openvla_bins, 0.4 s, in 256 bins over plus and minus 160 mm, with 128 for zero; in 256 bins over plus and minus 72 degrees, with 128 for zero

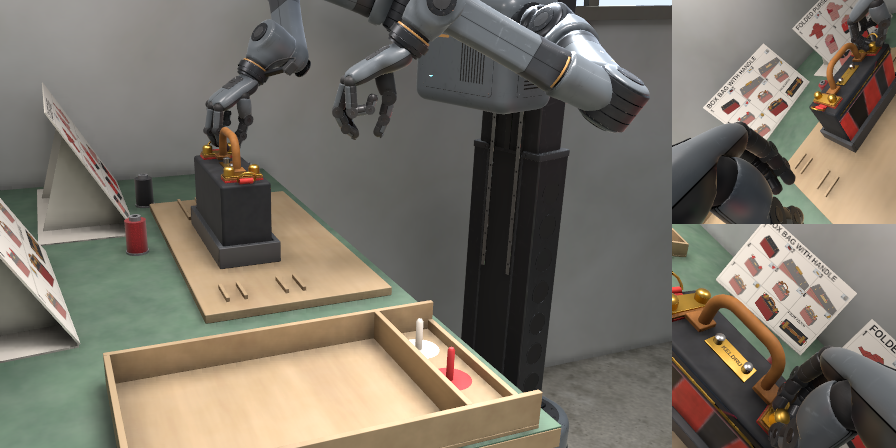R -212 -163 1496, 0 95 33, -85 17 -50, 9, tips 16 35 122, 25 63 124, 6 60 123, -13 40 63. L 48 -152 1171, 0 95 32, 100 -1 3, 22, tips 17 -27 124, 25 -66 125, 6 -66 125, -13 -41 66. Base. Camera 519, 1 -95 -32

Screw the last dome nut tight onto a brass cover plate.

128 128 127 128 186 147 0 127 120 133 128 132 129 128 130 130 128 128 124 128 128 128 128 128 128 60 128 128 128 128 128 128 128 128 128 128 128 128 128 128 128
